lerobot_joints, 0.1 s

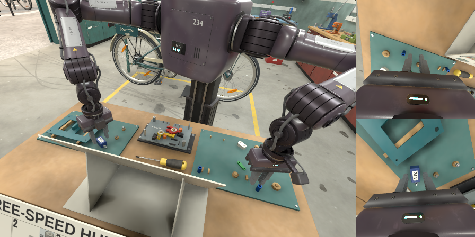R joints 96 40 -121 106 -62 -3 74, 435 -183 36, 0 0 -100, -99 17 0, 40. L joints 103 99 -115 128 -81 -9 -26, 293 388 95, 0 0 -100, 57 -82 0, 18. Torso joints 806. Base. Camera 698 322 548, -68 -40 -61, -55 83 8
{"right_j1.pos": 96.2, "right_j2.pos": 40.1, "right_j3.pos": -121.4, "right_j4.pos": 105.9, "right_j5.pos": -62.4, "right_j6.pos": -3.1, "right_j7.pos": 73.5, "right_grip.pos": 37, "left_j1.pos": 102.7, "left_j2.pos": 99.1, "left_j3.pos": -114.9, "left_j4.pos": 128.5, "left_j5.pos": -81.4, "left_j6.pos": -9.2, "left_j7.pos": -26.4, "left_grip.pos": 17, "t1.pos": 806.0, "forward.pos": 0.0, "left.pos": 0.0, "turn_left.pos": 0.0}

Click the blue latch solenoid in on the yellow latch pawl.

{"right_j1.pos": 95.0, "right_j2.pos": 39.9, "right_j3.pos": -121.7, "right_j4.pos": 105.1, "right_j5.pos": -61.4, "right_j6.pos": -3.9, "right_j7.pos": 72.9, "right_grip.pos": 37, "left_j1.pos": 102.7, "left_j2.pos": 99.2, "left_j3.pos": -114.9, "left_j4.pos": 128.5, "left_j5.pos": -81.4, "left_j6.pos": -9.2, "left_j7.pos": -26.5, "left_grip.pos": 17, "t1.pos": 806.0, "forward.pos": 0.0, "left.pos": -0.1, "turn_left.pos": 0.0}
